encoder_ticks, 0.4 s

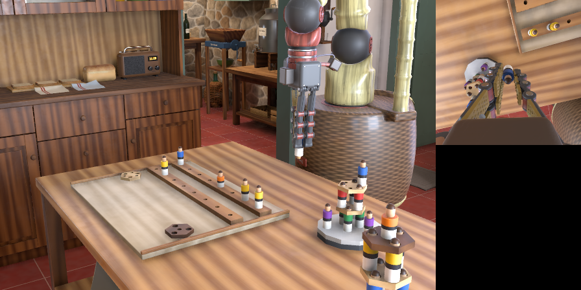R joints -47 16 29 84 0 51 48, 440 441 219, 0 0 -100, 0 -100 0, 18. Torso joints 268. Base. Camera 981 1478 537, -30 -91 -28, -95 32 -2
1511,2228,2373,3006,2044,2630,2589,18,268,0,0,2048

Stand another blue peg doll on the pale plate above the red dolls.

1416,2263,2341,2948,2045,2681,2683,0,268,0,0,2048
